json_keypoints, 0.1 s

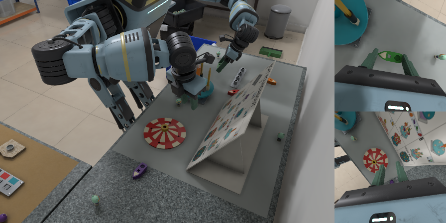R 457 -343 1031, 7 25 -97, 95 -33 -1, 30. L 401 178 865, -46 -8 -89, -18 98 0, 65. Base. Camera 685 -930 1549, -35 66 -66, 88 47 0
{"right": {"points": [448.2, -373.0, 1147.1, 432.8, -335.2, 1031.5, 480.5, -351.6, 1030.8]}, "left": {"points": [456.4, 187.2, 971.5, 393.9, 219.3, 865.4, 408.9, 136.0, 865.1]}, "base": [0.0, 0.0, 0.000]}

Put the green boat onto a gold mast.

{"right": {"points": [448.3, -373.4, 1146.4, 432.8, -335.5, 1030.8, 480.5, -352.0, 1030.1]}, "left": {"points": [463.2, 143.7, 1006.2, 402.3, 173.2, 900.3, 412.4, 99.2, 900.2]}, "base": [-0.1, -0.2, 0.000]}
